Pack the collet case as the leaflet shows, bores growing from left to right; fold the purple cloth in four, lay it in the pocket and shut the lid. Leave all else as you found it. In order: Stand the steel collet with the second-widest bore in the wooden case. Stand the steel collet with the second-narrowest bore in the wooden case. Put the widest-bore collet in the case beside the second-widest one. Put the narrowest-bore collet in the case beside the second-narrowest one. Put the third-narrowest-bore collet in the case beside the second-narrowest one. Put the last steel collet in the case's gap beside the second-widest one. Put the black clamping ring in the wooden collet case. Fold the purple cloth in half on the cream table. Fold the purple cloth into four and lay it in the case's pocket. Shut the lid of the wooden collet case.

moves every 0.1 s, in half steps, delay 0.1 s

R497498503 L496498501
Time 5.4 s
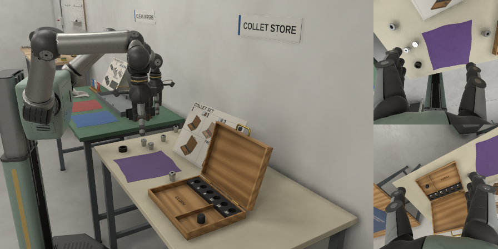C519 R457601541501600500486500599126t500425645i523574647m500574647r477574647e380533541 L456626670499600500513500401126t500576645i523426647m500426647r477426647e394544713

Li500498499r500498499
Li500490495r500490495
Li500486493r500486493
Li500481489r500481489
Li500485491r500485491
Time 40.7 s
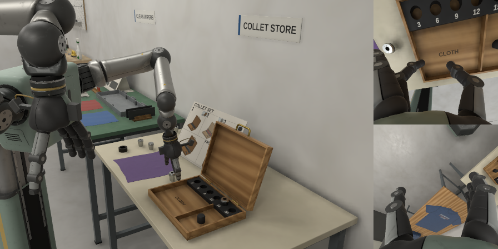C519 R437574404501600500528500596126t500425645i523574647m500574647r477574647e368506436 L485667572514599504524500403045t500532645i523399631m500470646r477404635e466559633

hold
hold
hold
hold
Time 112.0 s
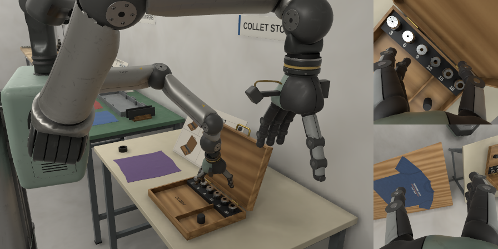C519 R546564397501600500468500595126t500425645i523574647m500574647r477574647e470496384 L526670558515591539593500464111t500564648i523420644m500435649r477420644e469565570

Lt500506498
hold
L490496507t500499499i500505500m500503500r500504500
L477490520498502501500t500494499i500508500m500507500r500508500
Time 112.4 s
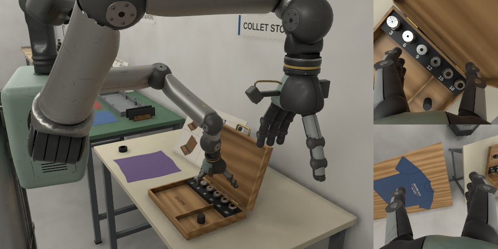C519 R545564397501600500468500595126t500425645i523574647m500574647r477574647e470496384 L526670558515591539593500464126t500575645i523425646m500427647r477426646e469565570

L459482538494504502500t500491499i500510500m500510500r500510500
L439474555490506503500t500490500i500510500m500510500r500510500e454470573
L428470564491508505500t500491500i500510500m500510500r500510500e434466585
L423468568489508505500t500492500i500510500m500510500r500510500e426468584
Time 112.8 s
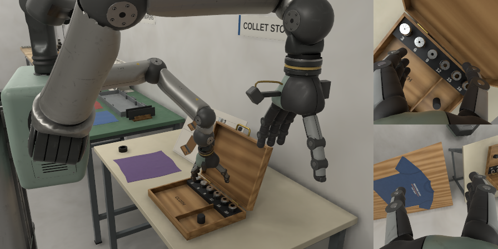C519 R546564397501600500468500595126t500425645i523574647m500574647r477574647e470496384 L518667566515592536592500461111t500566645i523437647m500437647r477437647e462560581

L421468569489508505500t500493500i500511500m500511500r500511500
L421468569489508505500t500493500i500511500m500511500r500511500
L423472574489508505500t500493500i500511500m500511500r500511500
L429480581489510505500t500492499i500505500m500504500r500505500
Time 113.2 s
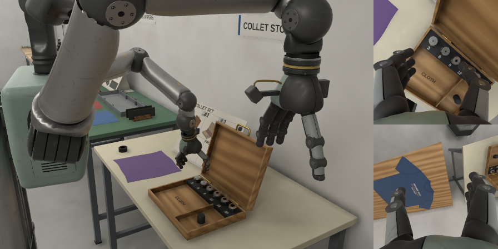C519 R545564397501600500468500595126t500425645i523574647m500574647r477574647e470496384 L502660581514595528589500455089t500557645i523450646m500450647r477450647e442554600

L437488587488510508500t500491499i500505500m500505500r500505500
L444496595486510509500t500491500i500504500m500504500r500504500e404520542
L454506600482510510500t500501500i500502500m500501500r500502500
L462516600483510512500t500496500i500505500m500504500r500505500
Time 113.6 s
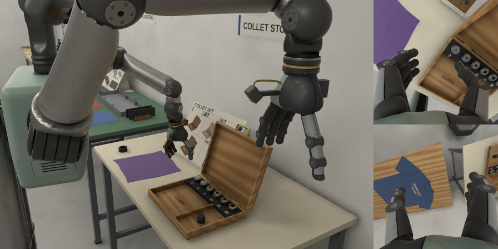C519 R545564397501600500468500595126t500425645i523574647m500574647r477574647e470496383 L488657599511598517586499448074t500548645i523457646m500457647r477457647e419555613

L471522601483510512500t500499500i500501500m500501500r500501500
L476526604482510510500t500495500
L478528603484510509500t500499500m500501500
L476528604485510511500t500494500i500503500m500503500r500503500
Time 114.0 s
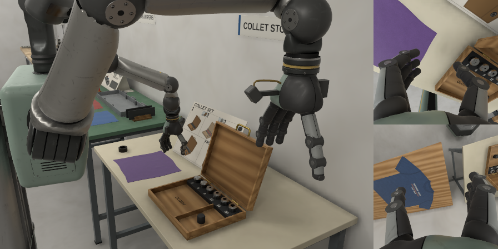C519 R545564398501600500468500595126t500425645i523574647m500574647r477574647e471496383 L481662622503600502582498442070t500547645i523460646m500459647r477460647e412559615

L475526594485510511500t500499500i500499500m500500499r500499500
L474518577486508509500t500498500i500501500m500500499r500501500
L469514568488508508500t500499500i500498500m500498500r500499500
L459512571493502504500i500499500r500499500
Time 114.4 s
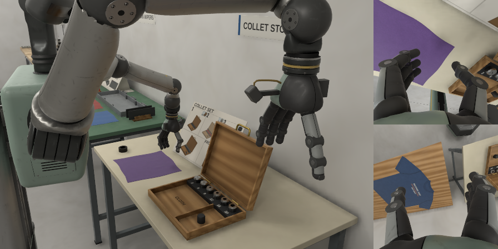C519 R545564398501600500468500595126t500425645i523574647m500574647r477574647e470496383 L476668642496599489578497437066t500544645i523460646m500460646r477460647e423564612

L446512576499492503500
L429508575506484500500
L416504568512476498500
L406502561516470497500
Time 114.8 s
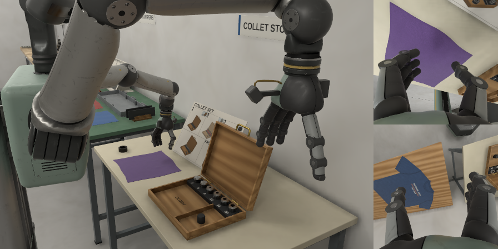C519 R546564398501600500468500595126t500425645i523574647m500574647r477574647e470496383 L466672658494599486580497440067t500543645i523460646m500459647r477460647e429572608

L403500551515470495500
L401496546515472495500
L403496545516472497500
L407498546516472497500
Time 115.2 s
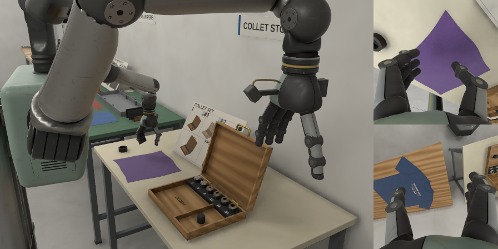C519 R545563398501600500468500595126t500425645i523574647m500574647r477574647e470496383 L445672671498600496591500459067t500543645i523459646m500459647r477459647e408569616

L405498546515474495500
L404496547515472495500
L403496545514472498500
L406504542514474498500
